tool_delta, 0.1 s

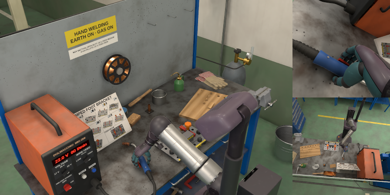R -80 1315 1229, 2 100 -5, -94 0 -35, 50, tips 15 14 125, 21 79 126, 4 78 125, -12 79 122, -27 80 109. Base. Camera 1332, -3 57 82, 100 5 0

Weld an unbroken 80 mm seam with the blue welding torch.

R498500501500500500494t500504500i500500499m500495500r500495500l500496500 B500500500
